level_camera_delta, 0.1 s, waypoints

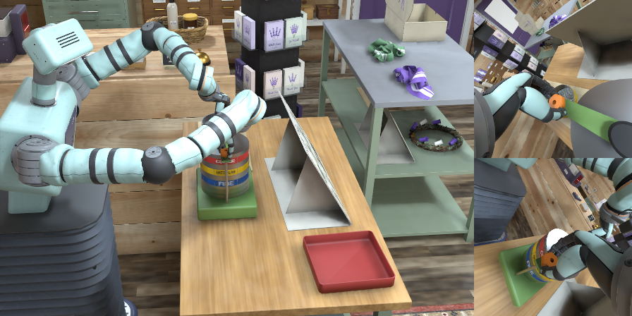R -40 839 1462, 0 100 1, -54 -1 84, 26, tips 13 20 104, 17 58 105, 3 58 105. L -53 839 1660, 1 100 0, -44 1 -90, 25, tips 14 -20 104, 18 -58 106, 4 -58 105. Base. Camera 1847, 0 51 86, 100 1 0

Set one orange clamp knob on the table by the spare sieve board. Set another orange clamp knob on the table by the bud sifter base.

R500492500500500500485t500518495i499488497m500494498 L499492501500502501485t500482495i499515496m500506498 B500499500
